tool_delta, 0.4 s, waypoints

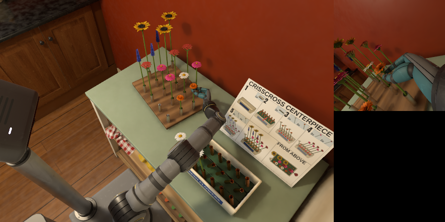R 129 862 746, -79 16 60, 61 4 79, 0, tips 13 32 105, 14 47 106, 5 37 57. Base. Camera 1017, -1 81 58, 100 1 0

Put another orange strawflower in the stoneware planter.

R548487483500500500500t500505499i500496499m500500500 B501500500
